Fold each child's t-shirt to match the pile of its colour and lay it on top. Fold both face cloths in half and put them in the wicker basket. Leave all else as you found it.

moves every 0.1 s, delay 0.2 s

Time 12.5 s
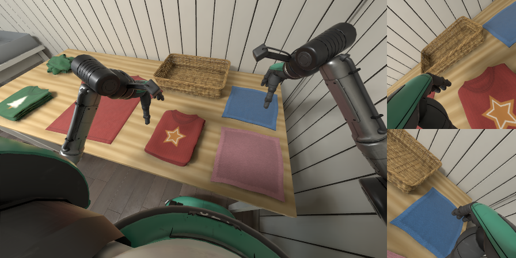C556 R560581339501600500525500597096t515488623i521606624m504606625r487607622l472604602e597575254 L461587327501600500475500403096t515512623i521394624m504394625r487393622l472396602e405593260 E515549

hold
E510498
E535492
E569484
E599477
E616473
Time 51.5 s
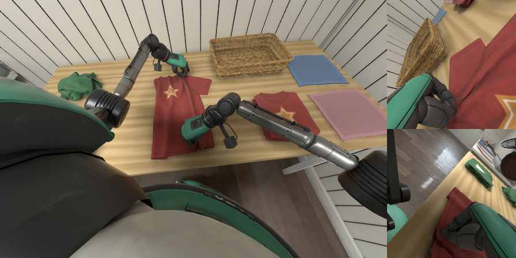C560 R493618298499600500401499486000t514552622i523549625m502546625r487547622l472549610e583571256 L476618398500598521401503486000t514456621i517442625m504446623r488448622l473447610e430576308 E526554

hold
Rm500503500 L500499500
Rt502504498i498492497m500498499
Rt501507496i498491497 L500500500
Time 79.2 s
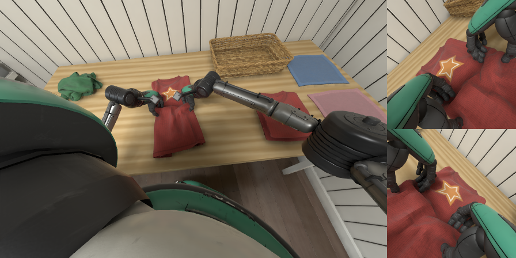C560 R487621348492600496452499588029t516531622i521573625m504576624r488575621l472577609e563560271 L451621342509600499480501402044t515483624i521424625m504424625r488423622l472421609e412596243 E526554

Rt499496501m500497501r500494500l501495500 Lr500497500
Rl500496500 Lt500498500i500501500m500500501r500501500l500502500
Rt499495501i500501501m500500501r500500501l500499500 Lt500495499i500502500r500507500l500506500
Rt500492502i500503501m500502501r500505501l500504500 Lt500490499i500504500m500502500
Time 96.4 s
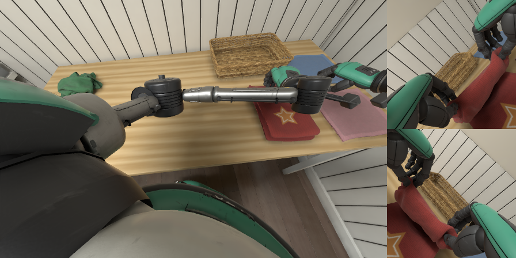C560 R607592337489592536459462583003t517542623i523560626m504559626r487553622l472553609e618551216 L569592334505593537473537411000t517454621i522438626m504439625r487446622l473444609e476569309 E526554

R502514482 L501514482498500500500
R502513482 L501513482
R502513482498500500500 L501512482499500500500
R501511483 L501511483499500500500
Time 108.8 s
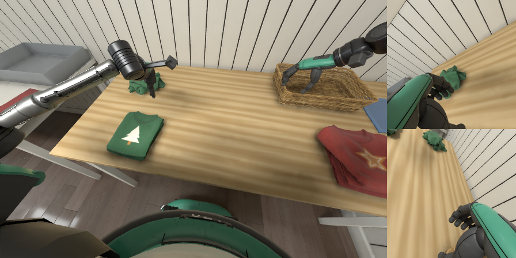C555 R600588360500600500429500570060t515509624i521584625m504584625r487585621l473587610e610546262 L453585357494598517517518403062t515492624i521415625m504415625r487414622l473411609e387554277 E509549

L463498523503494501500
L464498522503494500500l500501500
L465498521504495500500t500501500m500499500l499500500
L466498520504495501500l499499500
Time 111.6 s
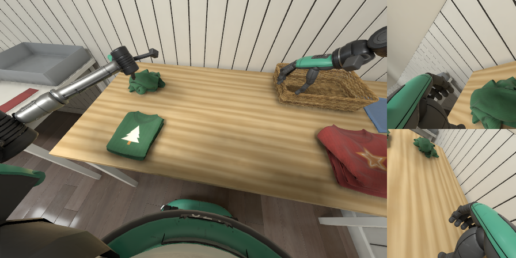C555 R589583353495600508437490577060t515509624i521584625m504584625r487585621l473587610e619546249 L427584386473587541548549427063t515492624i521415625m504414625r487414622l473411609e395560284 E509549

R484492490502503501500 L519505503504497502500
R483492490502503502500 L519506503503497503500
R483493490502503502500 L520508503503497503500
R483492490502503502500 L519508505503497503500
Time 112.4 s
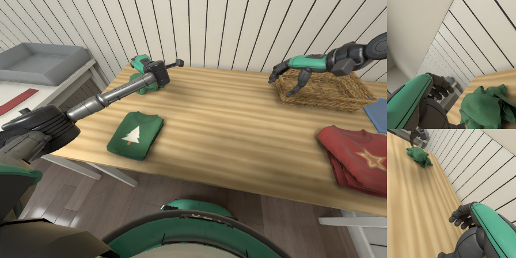C555 R574577345491598515446483582061t515509624i521585625m504585625r487586621l473587610e622544241 L444590389462580547550560437062t515492624i521415625m504414625r487414622l473412609e413567292 E509549

R486494491502503502500 L517511506503497503500
R487494492502503502500 L516510506503497503500
R488495493502503501500 L515508505504498503500
R490495494502503501500 L513508504504498502500t500499500r500501500
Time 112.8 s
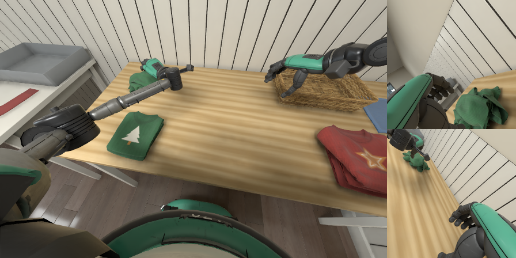C555 R568574341489598519450479584061t515509624i521585625m504585625r487586621l473587610e623543238 L451595392457576548550565443062t515492624i521415625m504414625r487414622l473412609e423569296 E509549

R491496495502503502500 L511507504503497502500m500501500
R493497495502503502500 L509505503503497503500
R496498497 L506502502
hold
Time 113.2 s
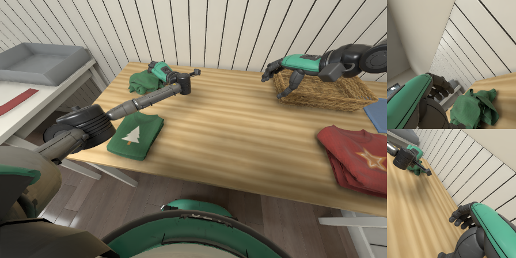C555 R563573339488597522455475586061t515509624i521585625m504585625r487586621l473587610e624542236 L457598394452572550550570448061t515491624i521415625m504415625r487415622l473412609e432571297 E509549

L499500500
hold
hold
hold
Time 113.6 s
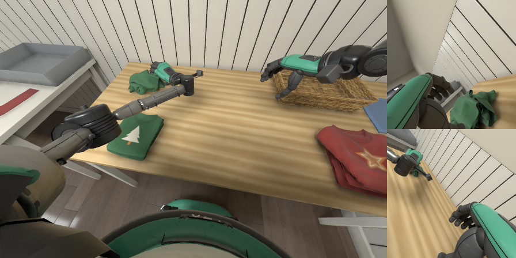C555 R563572338488597523456474586061t515509624i521585625m504585625r487586621l473587610e624542236 L457599395451571551549571449061t515491624i521415625m504415625r487415622l473412609e433571297 E509549

B503500500
B510500501
B518500502
B522500502
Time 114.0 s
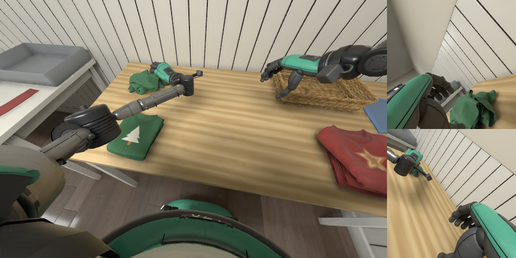C555 R563572339488597523456474586061t515509624i521585625m504585625r487586621l473587610e624542237 L457598395451570551549571450061t515491624i521415625m504415625r487415622l473412609e433571298 E509549

B522500502
B516500501
hold
hold
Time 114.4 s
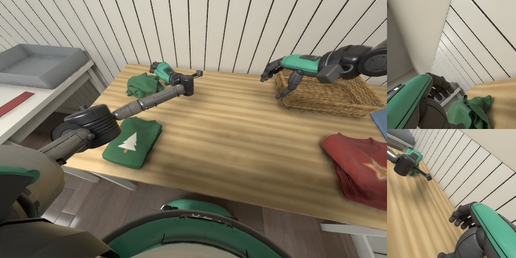C556 R563573338488597522456475586061t515509624i521585625m504585625r487586621l473587610e623542234 L457599394451571550549571449061t515491624i521415625m504415625r487415622l473412609e432571296 E509549

hold
hold
hold
hold
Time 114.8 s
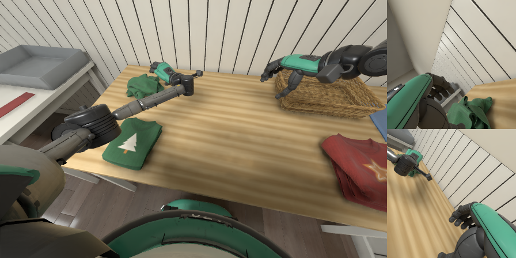C555 R563572339488597523456474586061t515509624i521585625m504585625r487586621l473587610e624542236 L457598395451571551549571449061t515491624i521415625m504415625r487415622l473412609e433571298 E509549

hold
hold
hold
hold
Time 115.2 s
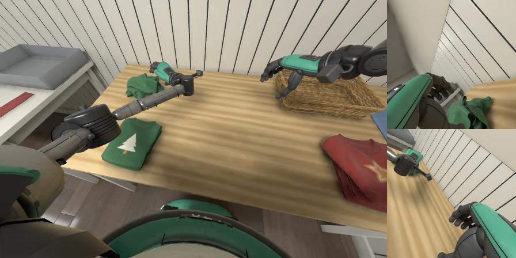C555 R563572339488597523456474586061t515509624i521585625m504585625r487586621l473587610e624542236 L457599395451571551549571449061t515491624i521415625m504415625r487415622l473412609e433571297 E509549

L498498501498504498500t500499500i500501500r500502500l500502500
L496496502495507497500t500494500i500503500m500502500r500503500l500503500
L494494502494508496500t500498500r500502500
L494493503494508496500t500496500i500503500r500503500l500502500
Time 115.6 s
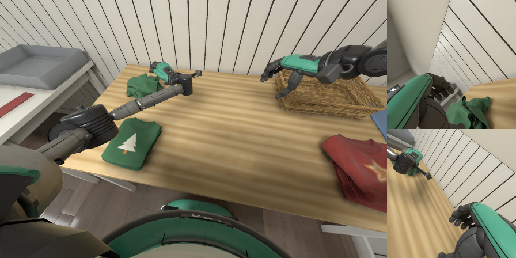C555 R563572338488597523456474586061t515509624i521585625m504585625r487586621l473587610e624542235 L456598395455573551548568444058t515490624i521417625m504416625r487416622l473415609e428570296 E509549

L493493503494509496500t501489499i499507500m500504500
L493493504495509496500t500498500i500503500r500503500l500503500
L492493504495508495500t500496500i500503500l500502500
L493494505494508495500t499503500i501500500m500502500r500502500l500503500
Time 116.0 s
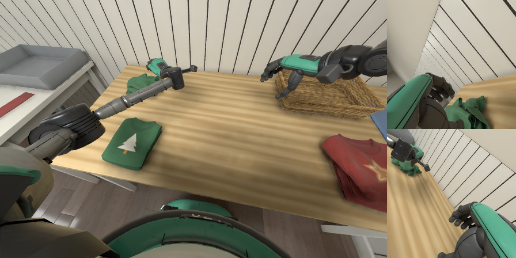C555 R563572339488597523456474586061t515509624i521585625m504585625r487586621l473587610e624542236 L454595396466580549544560433045t516481624i521422625m504420625r487419622l473417609e420568295 E509549

L492495505494509496500i499500500m500502500
L492496505494509496500t500501500i500501500m500502500r500502500
L492498505494508497500
L492500506494508498500t500499500m500502500r500502500l500501500
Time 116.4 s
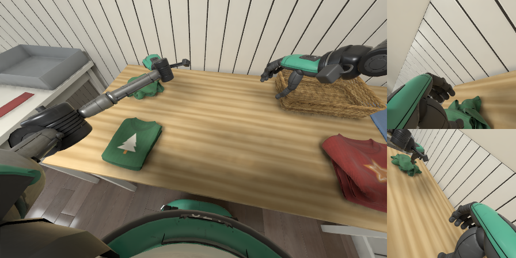C555 R563572339488597523456474586061t515509624i521585625m504585625r487586621l473587610e624542236 L451594398477586545538551423047t515484624i521423625m504422625r487421622l473420609e413566293 E509549

L491501507493508498500t500496500i500502500m500501500
L491502508493508498500t500499500i500501500m500501500l500502500
L491504508493509498500t500497500i500502500m500501500
L491505508493509498500t500501500i500501500m500499500r500501500
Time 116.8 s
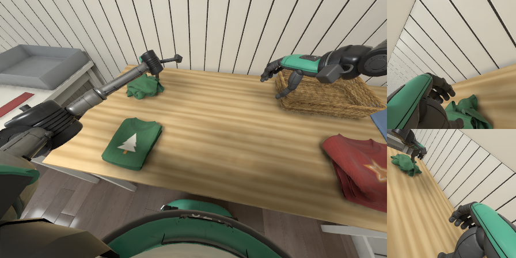C555 R563572339488597523456474586061t515509624i521585625m504585625r487586621l473587610e624542236 L448594401485591538529541414043t515481624i521424625m504424625r487423622l473421609e410563293 E509549

L491505509493508498500t500496500i500502500m500501500
L491505509493508498500t500499500i500501500m500502500r500502500l500501500
L491506508493509498500t500496500i500502500m500501500
L492507508493509498500t500501500i500501500m500502500l500502500
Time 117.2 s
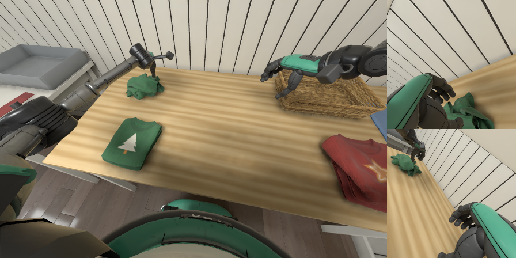C555 R563572339488597523456474586061t515509624i521585625m504585625r487586621l473587610e624542236 L444597405492595530519531407039t515480624i521426625m504425625r487424622l473422609e409561293 E509549

L493506508493508498500i499500500r500501500l500501500
L494507507493508498500t500501500i499500500r500501500l500501500
L496506506494508498500i501500500m500501500l500501500
L497506505494508499500i501500500
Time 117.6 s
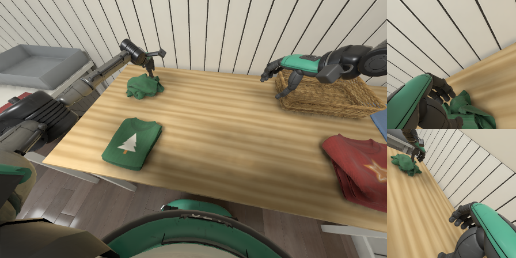C555 R563572339488597523456474586061t515509624i521585625m504585625r487586621l473587610e624542236 L442601408498598520507520402038t515480624i520427625m504426625r487426622l473424609e411559295 E509549

L498507504496505499500
L499508503
L499509502
L500508501e502499501
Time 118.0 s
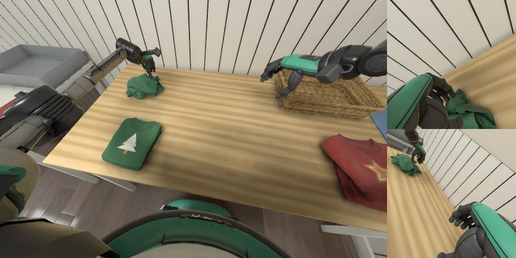C555 R563572339488597523456474586061t515509624i521585625m504585625r487586621l473587610e624542236 L441604410501599514500514401038t515480624i521427625m504427625r487426622l473424609e414558297 E509549

L499507501500500501500
L499505501
hold
hold
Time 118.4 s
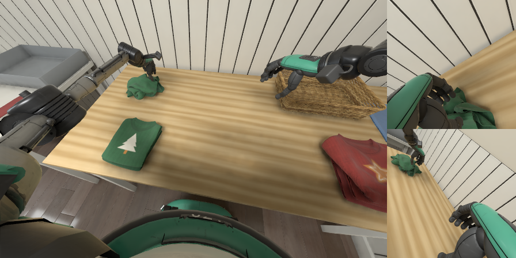C555 R563572339488597523456474586061t515509624i521585625m504585625r487586621l473587610e624542236 L441607410500599514500514401038t515480624i521427625m504427625r487426622l473424609e415558298 E509549

hold
L503498499499501500500t500502500i500498500m500498500r500498500l500498500
L507496497499503500500t500503500i500497500m500497500r500497500l500497500
L510494496499504500500t500503500i500496500m500496500r500497500l500496500
L511494495498504500500r500498500
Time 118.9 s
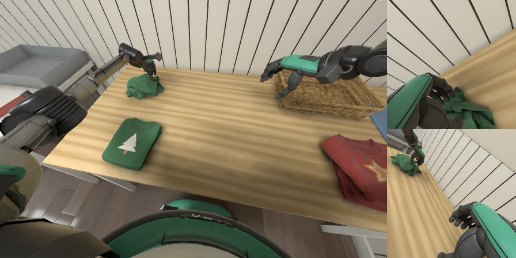C555 R563572339488597523456474586061t515509624i521585625m504585625r487586621l473587610e624542236 L442607410500599513498513401040t515481624i521426625m504426625r487425622l473423609e415558298 E509549

L511494494498504500500t500504500i500497500m500497500r500497500l500497500
L510496494499504500500t500503500
L508500495t500504500i500497500m500497500r500496500l500497500
L507504495t500502500r500498500
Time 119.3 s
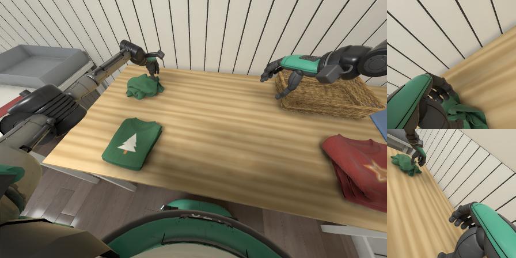C555 R563572339488597523456474586061t515509624i521585625m504585625r487586621l473587610e624542236 L446605408501599511492511401047t515484624i521422625m504422625r487422622l472419609e415558298 E509549

L507509494499500500500t500504500i500496500m500496500r500496500l500496500
L506511494t500502500i500498500m500498500r500498500l500498500
L504512495t500504500i500496500m500496500r500496500l500497500
L502512496l500498500
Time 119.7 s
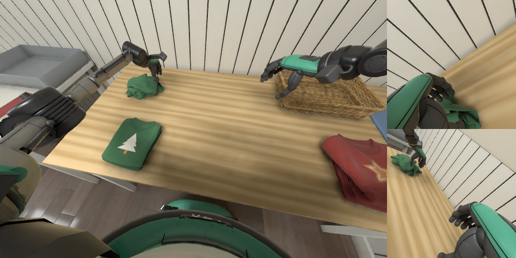C555 R563572339488597523456474586061t515509624i521585625m504585625r487586621l473587610e624542236 L449607405501599510491510401055t515488624i521418625m504418625r487418622l472415609e414559297 E509549

L501513497m500498500
L500512498
L499513499
L499513499
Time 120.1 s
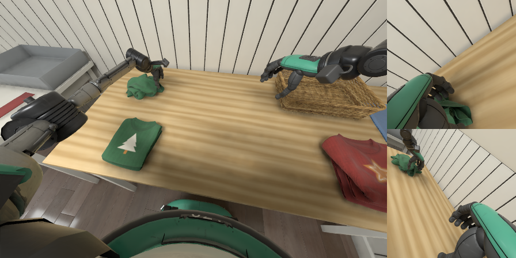C555 R563572339488597523456474586061t515509624i521585625m504585625r487586621l473587610e624542236 L450613404501599510491510401060t515491624i522415625m504416625r487415622l472413609e415562296 E509549

L499513499
L498512499
L498512499
L499511499
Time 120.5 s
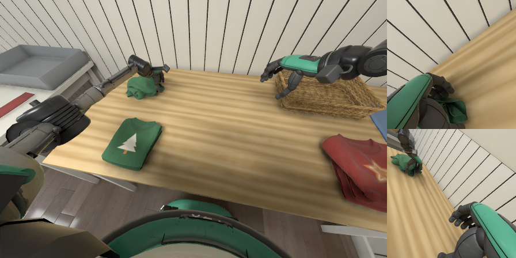C555 R563572339488597523456474586061t515509624i521585625m504585625r487586621l473587610e624542236 L450619403501599510491510401061t515491624i522415625m504416625r487415622l472413609e415564296 E509549

L499509499
L499507500
L500504500
hold
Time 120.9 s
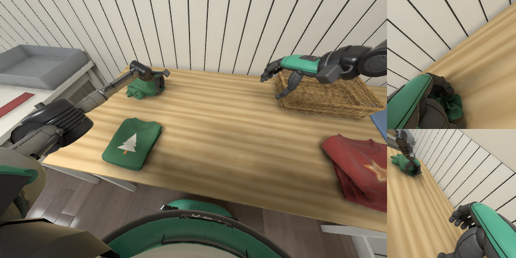C555 R563572339488597523456474586061t515509624i521585625m504585625r487586621l473587610e624542236 L449623403501599510491510401061t515491624i522415625m504416625r487415622l472413609e416565295 E509549

hold
Lt501500500
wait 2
Lt501497500i499501500r500505500l500505500
Lt501492500i499504500m500502500r500506500l500506500
L499501499t502485499i499507500m500504500
